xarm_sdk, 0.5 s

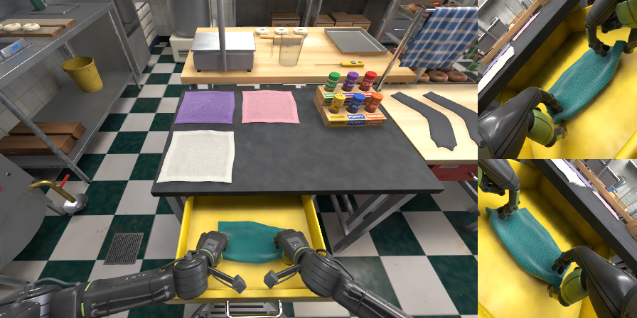R 282 -138 734, -1 -2 -100, 98 22 -1, 29, tips 15 25 124, 24 68 125, 6 69 125, -10 41 63, -22 40 56. L 278 61 730, 0 2 -100, -96 27 0, 30, tips 14 -24 125, 24 -66 125, 6 -70 126, -10 -40 65, -22 -39 58. Base. Head 0 50. Camera 97 0 1410, 64 0 -77, 0 -100 0
right.set_servo_cartesian([281.9, -137.7, 734.2, -179.4, 1.0, 102.8])
right.set_gripper_position(254)
right.move_thumb(14.9, 24.6, 124.1)
right.move_index(23.8, 68.0, 125.3)
right.move_middle(6.2, 68.7, 124.8)
right.move_ring(-9.7, 41.2, 62.7)
right.move_little(-21.9, 39.9, 56.4)
left.set_servo_cartesian([278.1, 61.4, 730.1, 179.7, 1.2, -105.9])
left.set_gripper_position(264)
left.move_thumb(13.6, -23.6, 124.6)
left.move_index(23.6, -66.4, 125.1)
left.move_middle(6.4, -70.4, 125.8)
left.move_ring(-9.9, -39.8, 65.3)
left.move_little(-21.7, -39.5, 57.7)
base.move(0.0, 0.0, 0.0)
head.move(0.0, 49.9)

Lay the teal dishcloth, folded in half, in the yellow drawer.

right.set_servo_cartesian([278.6, -140.0, 741.6, -179.4, 1.0, 102.8])
right.set_gripper_position(405)
right.move_thumb(15.0, 15.9, 124.2)
right.move_index(23.9, 78.3, 125.3)
right.move_middle(6.2, 77.9, 124.9)
right.move_ring(-9.7, 41.0, 65.8)
right.move_little(-21.9, 39.9, 58.7)
left.set_servo_cartesian([275.7, 64.6, 737.1, 179.7, 1.2, -105.9])
left.set_gripper_position(411)
left.move_thumb(14.6, -15.6, 124.4)
left.move_index(23.4, -78.0, 125.1)
left.move_middle(6.3, -78.2, 125.3)
left.move_ring(-10.0, -40.3, 65.4)
left.move_little(-21.4, -39.7, 58.6)
base.move(0.3, 0.0, 0.0)
